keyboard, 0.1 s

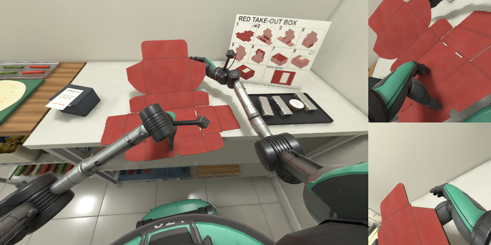R 31 322 593, -99 13 7, 6 -4 100, 96, tips 17 -8 123, 21 106 124, 4 106 126, -12 107 122, -28 105 102. L -39 409 255, 1 100 -4, 6 -4 -100, 94, tips 15 8 124, 21 -102 126, 4 -101 125, -12 -102 122, -28 -101 104. Base. Head -11 46. Camera 428, 2 80 61, 100 -2 0

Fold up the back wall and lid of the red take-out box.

R> d1 r13 s17 q1 l1 L> x4
